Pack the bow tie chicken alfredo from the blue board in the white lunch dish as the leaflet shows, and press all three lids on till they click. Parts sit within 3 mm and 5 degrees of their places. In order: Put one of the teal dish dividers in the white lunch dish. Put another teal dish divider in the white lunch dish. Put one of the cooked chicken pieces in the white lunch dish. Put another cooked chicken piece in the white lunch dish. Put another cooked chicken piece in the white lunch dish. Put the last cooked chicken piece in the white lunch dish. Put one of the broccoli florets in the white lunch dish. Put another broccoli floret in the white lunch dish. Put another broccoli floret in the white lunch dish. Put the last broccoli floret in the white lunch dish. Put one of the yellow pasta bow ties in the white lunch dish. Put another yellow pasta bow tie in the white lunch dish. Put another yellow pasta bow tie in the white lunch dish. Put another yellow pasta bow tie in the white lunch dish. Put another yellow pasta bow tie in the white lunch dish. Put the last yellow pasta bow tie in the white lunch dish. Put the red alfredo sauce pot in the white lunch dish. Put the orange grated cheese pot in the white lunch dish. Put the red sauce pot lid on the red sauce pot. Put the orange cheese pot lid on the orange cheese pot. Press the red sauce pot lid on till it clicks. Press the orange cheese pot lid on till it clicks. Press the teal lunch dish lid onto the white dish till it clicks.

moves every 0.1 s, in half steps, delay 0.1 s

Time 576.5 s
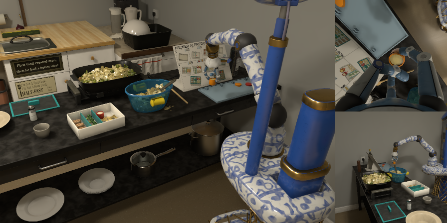C530 R574676662518597519432526432043t500529602i525514647m473516648e589600574

R459430455500520500500e482484469
R468446466500514500500e489490479
R480462476498508500500e493494487
R489480487498504500500
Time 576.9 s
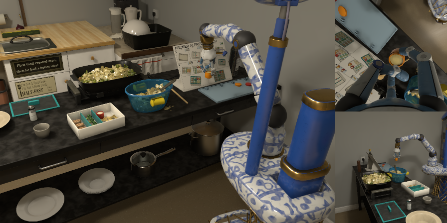C530 R566663653520596517424526440043t500529602i525514647m473516648e587597568

hold
hold
hold
hold
B501502503
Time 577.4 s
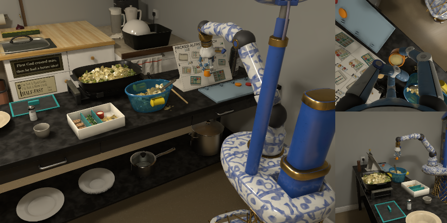C530 R566661652520597516423526441043t500529602i525514647m473516648e586597568

B505507512
B511515526
B517523540
B522531552
